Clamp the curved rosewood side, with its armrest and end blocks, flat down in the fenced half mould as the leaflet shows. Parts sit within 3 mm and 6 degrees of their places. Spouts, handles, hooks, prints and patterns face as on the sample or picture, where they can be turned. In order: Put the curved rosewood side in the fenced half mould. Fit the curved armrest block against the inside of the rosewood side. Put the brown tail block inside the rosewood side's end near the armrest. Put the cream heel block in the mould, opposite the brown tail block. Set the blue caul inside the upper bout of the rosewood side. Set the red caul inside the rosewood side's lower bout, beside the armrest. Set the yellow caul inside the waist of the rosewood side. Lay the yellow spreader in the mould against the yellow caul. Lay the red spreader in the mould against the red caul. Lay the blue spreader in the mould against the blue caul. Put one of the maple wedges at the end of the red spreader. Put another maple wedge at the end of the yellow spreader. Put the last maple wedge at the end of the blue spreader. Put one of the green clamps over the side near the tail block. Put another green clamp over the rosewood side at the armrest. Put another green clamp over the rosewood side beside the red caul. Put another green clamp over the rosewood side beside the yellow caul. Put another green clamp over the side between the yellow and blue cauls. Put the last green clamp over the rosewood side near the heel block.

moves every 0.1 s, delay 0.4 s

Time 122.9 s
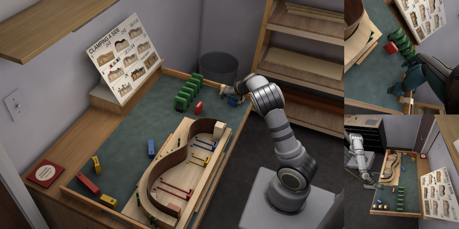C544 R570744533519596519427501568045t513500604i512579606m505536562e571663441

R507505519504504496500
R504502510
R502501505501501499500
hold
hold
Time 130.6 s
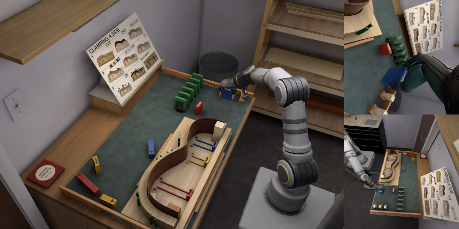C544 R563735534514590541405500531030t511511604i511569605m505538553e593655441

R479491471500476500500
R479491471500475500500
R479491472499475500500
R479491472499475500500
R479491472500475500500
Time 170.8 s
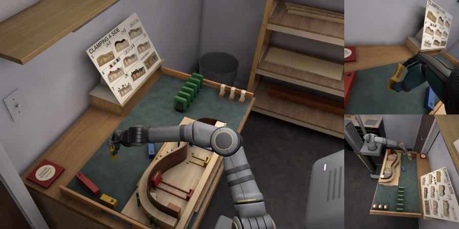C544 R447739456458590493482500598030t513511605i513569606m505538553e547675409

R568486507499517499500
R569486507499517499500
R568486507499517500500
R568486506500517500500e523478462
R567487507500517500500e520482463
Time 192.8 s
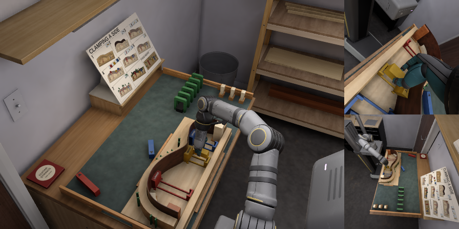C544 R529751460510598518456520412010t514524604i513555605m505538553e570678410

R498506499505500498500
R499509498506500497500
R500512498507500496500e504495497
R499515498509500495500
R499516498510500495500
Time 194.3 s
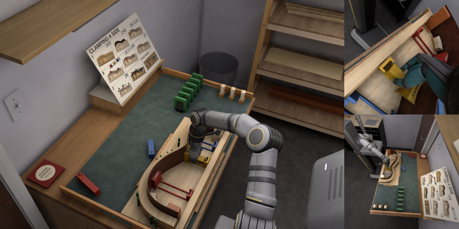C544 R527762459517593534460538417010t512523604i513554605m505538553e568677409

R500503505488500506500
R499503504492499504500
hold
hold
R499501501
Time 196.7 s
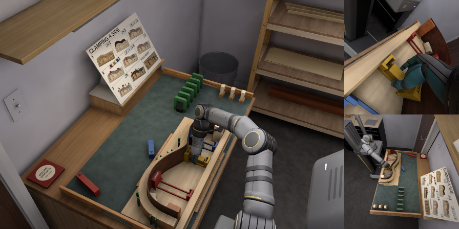C544 R527763460507599513458515411020t513517605i513562605m505536561e568688414

R491451497500501502500
R482448495501501503500
R471450492501502505500
R458458489501502506500
R447466486502503508500e490489495
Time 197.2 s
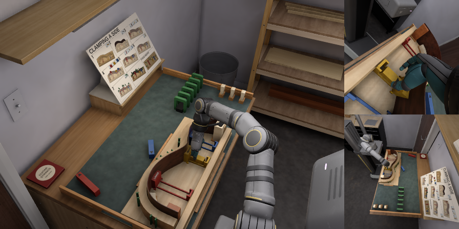C544 R526751460506599514457515411023t513514605i513565606m505536562e568682412

R440478484502504510500
R436488482503505511500
R434497482503505511500
R432503481503504511500
R432507482504504511500
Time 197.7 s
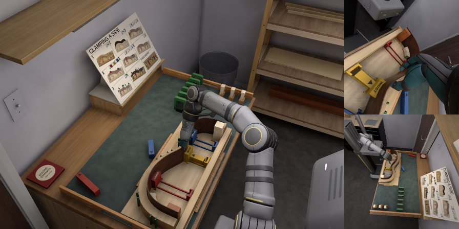C544 R509734456497599516453513413024t513514605i513564606m505536562e564675409

R433511482504504512500
R434514482504505511500
R434517482504505511500
R434519482504505511500
R435521482505504511500
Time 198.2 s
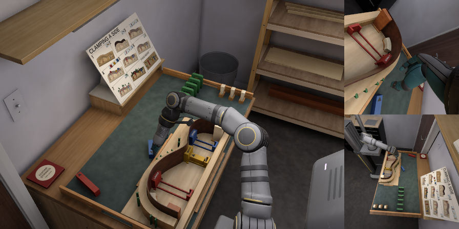C544 R481735449484596521446509416024t513514605i513564606m505536562e557676410

R436523482505504511500
R436524483505504511500
R436525483505504510500
R436525483505504510500
R439524483505504510500
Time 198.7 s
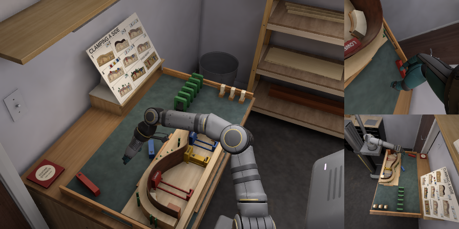C544 R454743441471592528440505421024t513514605i513564606m505536562e546680412

R443523485505504509500
R452520487504504508500
R460517490504503506500
R473513493503502505500
R482508496
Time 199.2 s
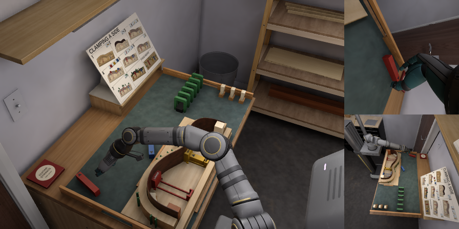C544 R428752435461585535435502424024t513514605i513564606m505536562e531690411

R491504498
R495502499501501501500
hold
hold
hold
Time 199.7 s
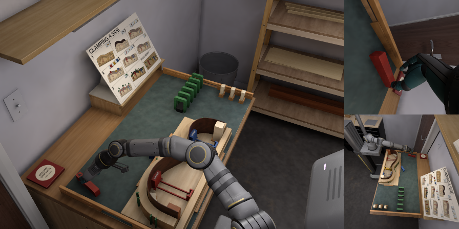C544 R416757432457581539433500426024t513514605i513564606m505536562e522696408

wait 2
R501502500t500503500i500498500
R501505499t500507499i500494499m500500499
R501511499t500502500i500498500m500500501
R501516499t500506499i500494499m500500499
R501520499t500499500i500501500m500500501
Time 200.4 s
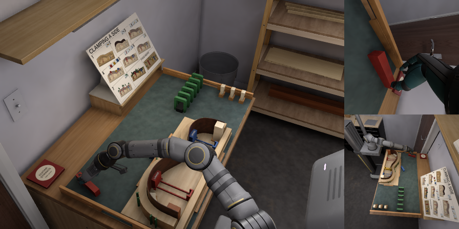C544 R415757432457581540432500427023t513514605i513564606m505536562e522696408

R501521499
R501517500
R501512500
hold
R500502500
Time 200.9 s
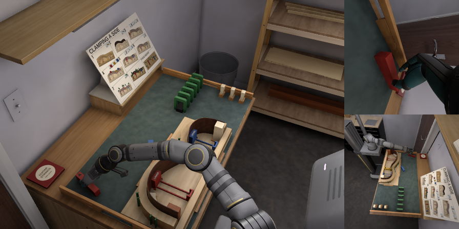C544 R415764431457581540432500427017t513519604i513561605m505536562e522699409

hold
Rt500502500i500498500
Rt500504500i500496500
Rt500504500
Rt500504500i500496500
Rt500504500i500496500
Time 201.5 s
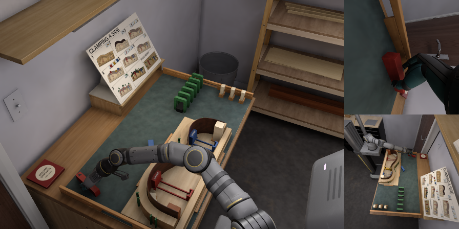C544 R415767431457581540432500427018t513518604i513561605m505536562e521701409

Ri500496500
Rt500499500i499500500
Rt500504499i500496499m500500499
Rt501509498i502491498m500500497
Rt501512497i502489497
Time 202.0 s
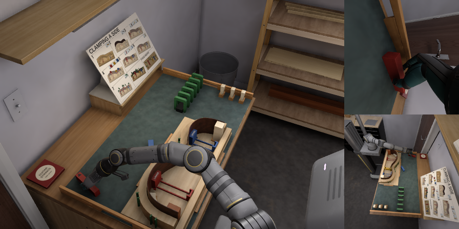C544 R416767431457581540432500427011t513522604i513557605m505536562e521701409

Rm500500497
Rt501512497i501489497m500500497
hold
Rm500500497
hold
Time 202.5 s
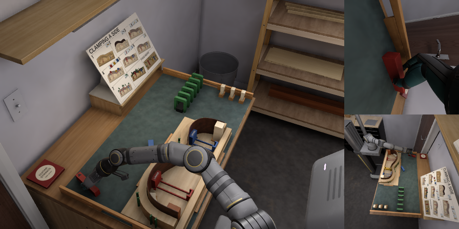C544 R416767431457581540432500427009t513523604i513555605m506536559e521701409

hold
R500496500t501517495i502483495m500500498
R500490500t502519494i503481494m500500498
R502480500500499500500t501520493i503480493
R506470500m500501498
R516460499500498500500
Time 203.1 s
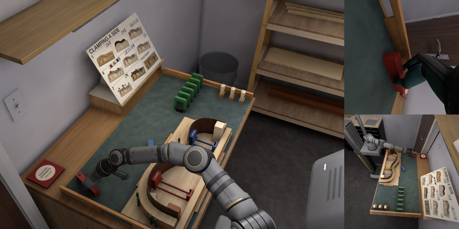C544 R416767431457581540432500427009t513524604i513555605m506536555e521701409

R527454498499497500500t502520493
R541453497499496500500
R552456496500495500500
R560462495500495499500
R565466494500494499500
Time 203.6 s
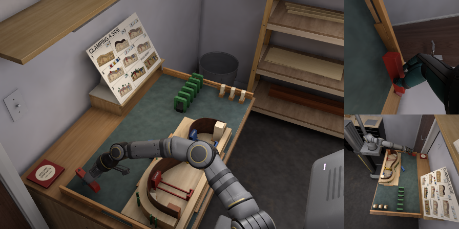C544 R419755431456581540433500426009t513524604i512555605m506537553e527692410

R567470494500494499500
R568473494500493500500
R569476494499493500500
R570478495499493500500
R570481495499493500500e563496482
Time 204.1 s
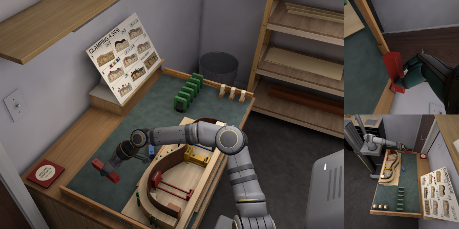C544 R443739429454581537439500421009t513524604i512555605m506537553e550677411

R571485494500493500500e562500478
R572491494500493499500
R571498494500493499500
R566508495500493500500
R559519496499494500500
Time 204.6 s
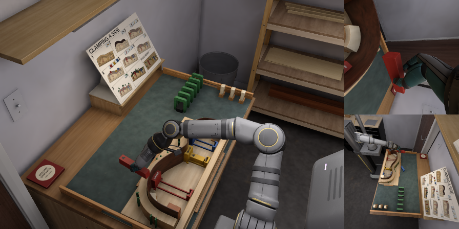C544 R471730426450581532446500416009t513524604i512555605m506537553e576673404

R547532497499495500500
R534541498
R520544499
R510541499
R504531500
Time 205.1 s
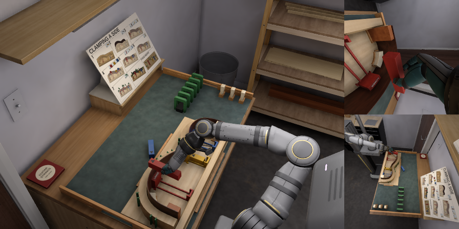C544 R497734424448581527453500411009t513524604i512555605m506537553e596677394

R501521500
R500511500
R499506500
hold
hold
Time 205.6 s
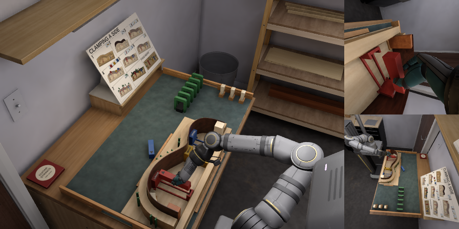C544 R503749423447581526455500411009t513524604i512555605m506537553e599684396

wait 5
R497500501502498499500
R494501502503498498500
R493502503504498497500
R494503502504499498500
R497505501505499498500
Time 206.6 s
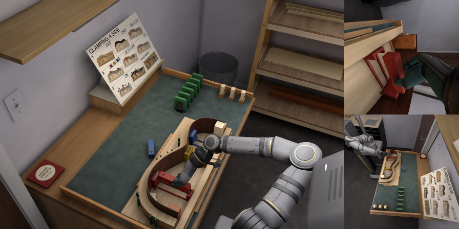C544 R503751423448581526455500411009t513524604i512555605m506537553e599684396

R499507500506500498500
R499510499507500497500
R499512499507500496500
R499514499508500495500
R499516498509500495500
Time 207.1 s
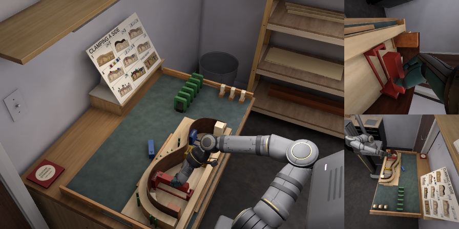C544 R501752424449581530457506410009t513524604i512555605m506537553e596682398

R499517498510500495500
R499516498509500496500
R499513498506500497500
R499509498t501520493
R498505497
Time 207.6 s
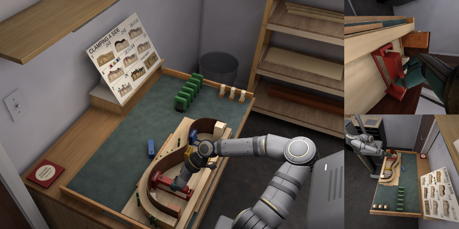C544 R501758424454580539458519411009t513524604i512555605m506537553e593678398

R498502497499500500500
R499501499494500503500
R500501502488500506500
R501502505485500508500
R501503505484500508500
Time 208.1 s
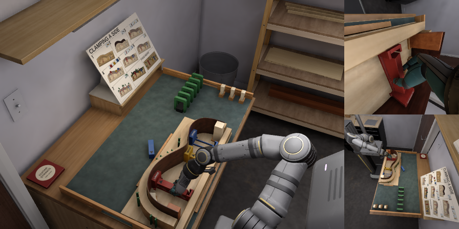C544 R501762423457578544458526413009t512524604i512555605m506537553e591677399

R500504505488500506500
R500504504492500504500
hold
hold
R499501501499500500500
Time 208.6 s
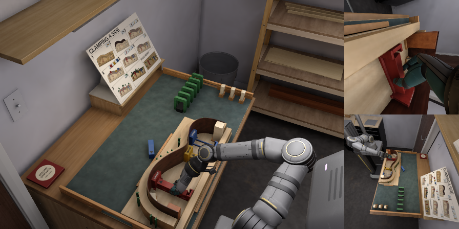C544 R501763423450581531457508410009t512524604i512555605m506537553e596688401

hold
hold
hold
Rt501510497i502489497
R499500500t500501500i500499500
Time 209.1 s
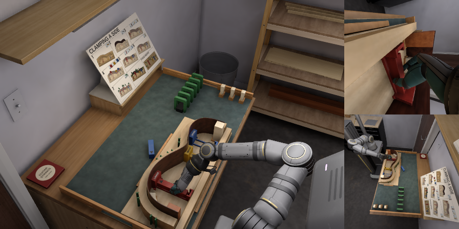C544 R501764424448581527457502410009t512524604i512555605m506537553e596691402

Rt500499500i500501500
Rt500499500i500502500
Rt500498500i500502500
Rt500498500i500502500
Rt500495500i500504500m500499504
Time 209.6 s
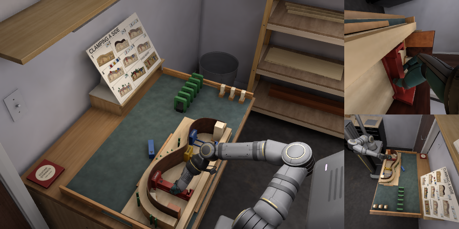C544 R501764424448581527457502410012t512522604i512557606m506537553e596691402

Rm500499506
Rm500499506
Rm500500505
Rm500500504
R500499501
R500496500
R500490500t500498500i500502500
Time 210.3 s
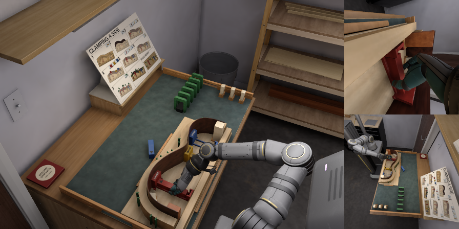C544 R501764424448581527457502410019t512517604i512561606m506536559e596691402

R499481500t500497500i500503500
R499471501
R497462504500501499500
R495456508499504499500t501499500
R492456515498509497500
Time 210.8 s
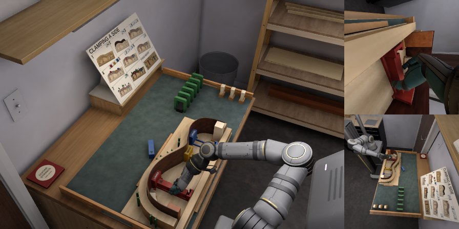C544 R501762424448581527457502410020t512516604i512562606m506536562e596689401

R488459522496513495500
R484466530495517494500
R481474535494520493500
R480483538494522493500
R479490539494523493500
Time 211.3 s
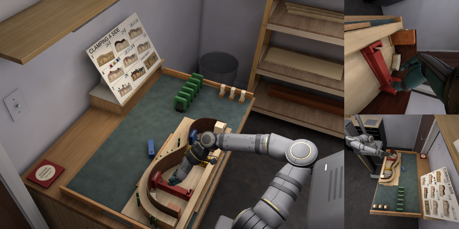C544 R500746427451582529452502412023t513514604i512564606m506536562e595680398

R480496540493523493500
R480499540492522494500
R480502541492522494500
R480504541492523495500
R480506540492523495500
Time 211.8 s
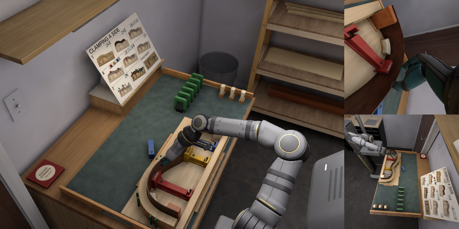C544 R493738442469589533429501430023t513514604i512564606m506536562e582673402

R480508540492523496500
R481511540491523497500
R481515540491522497500
R482522538491521498500
R484528534492519498500
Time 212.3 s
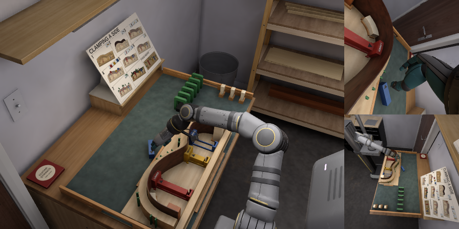C544 R486739458487595528410500456023t513514604i512564606m506536562e567674408

R488532526494515499500
R492533517496510499500
R496527509
R498519505500503500500
R500511502
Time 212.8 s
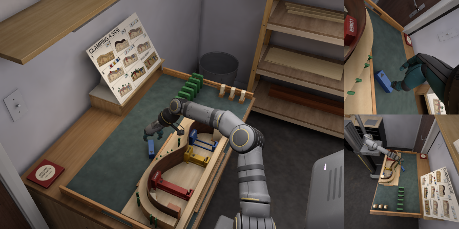C544 R479747474497598518401500484023t513514604i512564606m506536562e553684414

hold
R500502500
hold
hold
hold
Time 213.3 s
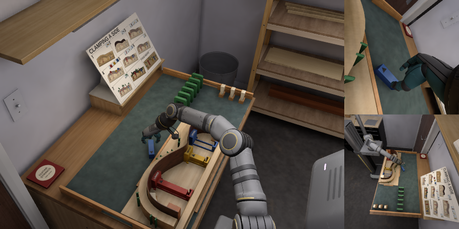C544 R477756477499599516400500491023t513514604i512564606m506536562e551689416

hold
R500502500t500502500i501497500
R499505500t500506499i501493499
R498512500t500502500i500498500
R498517500499499500500t500506499i500494499
R498521500t500500501i500502500
R499522500
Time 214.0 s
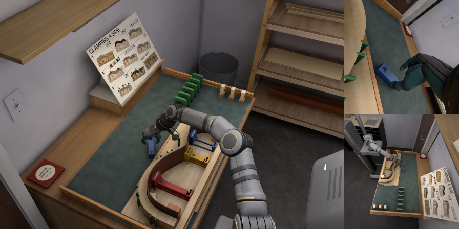C544 R477757477499599516400500491020t513516604i513562605m506536562e551690416

R499518500
R500512500t500499500
R500506500
R500503500
hold
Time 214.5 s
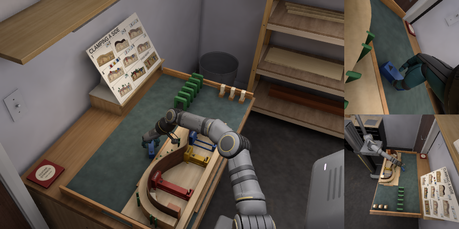C544 R477765477498599515400500490018t513518605i513561605m506536562e549695417

hold
hold
Rt500506500i500496500
hold
Ri500496500
Rt500505500i500496500
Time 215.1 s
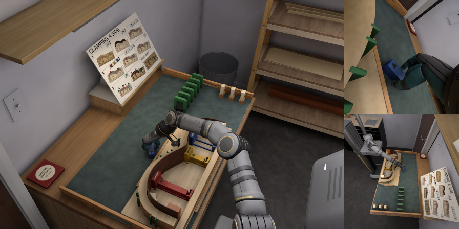C544 R477767477498599515400500490019t513517605i513562605m506536562e549696417

Rt500504500i500496500
Rt500500499i499500500
Rt500504499i500496499
Rt500509497i501491497m500500498
Rt501512497i502488497m500500497
hold
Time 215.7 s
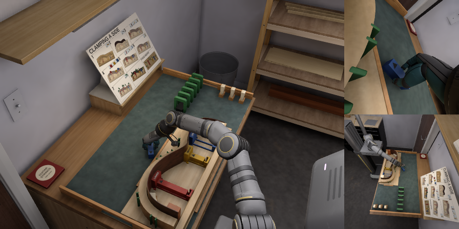C544 R477767477498599515400500490011t513523605i513557605m506536562e549696417

Rt501512497m500500497
Rm500500497
hold
Rt501511497m500500497
hold
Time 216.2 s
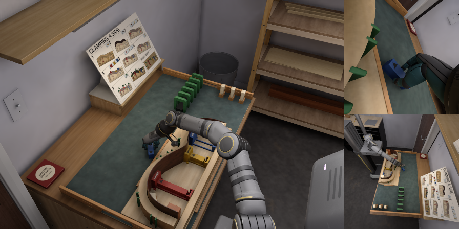C544 R477767477498599515400500490009t513524604i513556605m506536559e549696417

hold
R500496500t502517495i502484495m500501498
R500490500t502519494i503482494
R500480500500501500500t502520493i503481493
R501470500500502500500m500501499
R504460500500505500500i502480493
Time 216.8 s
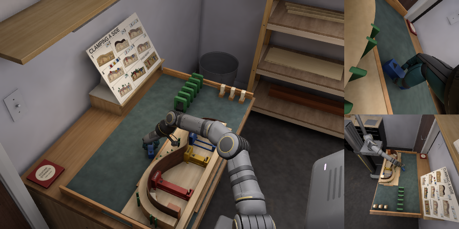C544 R477767477498599515400500490009t513525604i513556605m506537554e549695417

R508453500500508500500
R513451500500513500500
R517454501500518500500
R521462502500521500500
R523470502500524500500
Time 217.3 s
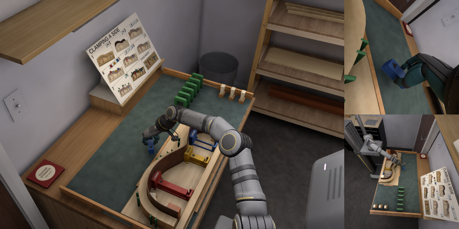C544 R478755477499599515400500495009t513525604i515556605m506538553e551687415

R524478502500525500500
R524483501500525500500
R524487502500525500500t504519493
R524490502500525500500
R523492502500525500500
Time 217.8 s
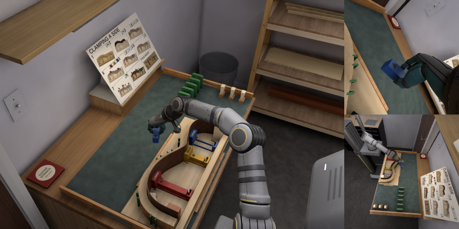C544 R486740478503599515403500524009t512525604i515556605m506538553e556672407

R523494502500525499500
R524495502500525499500
R524495502500525499500
R524495502500525500500
R524495502500525500500
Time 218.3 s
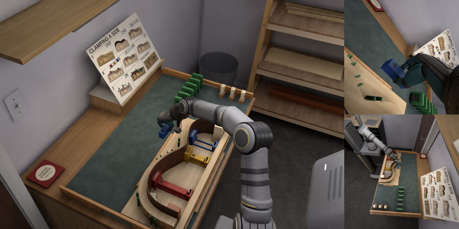C544 R496735479508599513417500556009t514525604i515556605m506538553e554661398

R524495503500525500500
R524495503500525500500
R523495503500525500500
R524495502500525500500
R524495502500525500500
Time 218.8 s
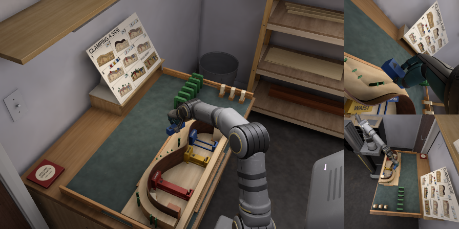C544 R506734479513599509442500582009t514525604i515556605m506538553e549656390

R524495502500525499500
R524495503500525499500
R524496503500526499500
R524497503500526500500
R524498503500525500500e494502501
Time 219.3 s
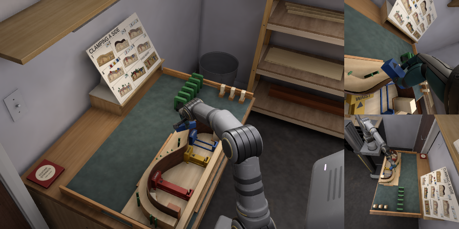C544 R516732480514599504474500597009t514525604i515556605m506538553e543654386

R524501502500525500500e495503504
R524504502500525500500
R523511502500524499500
R522518503500523499500t504519494i501480493
R519527502500519499500
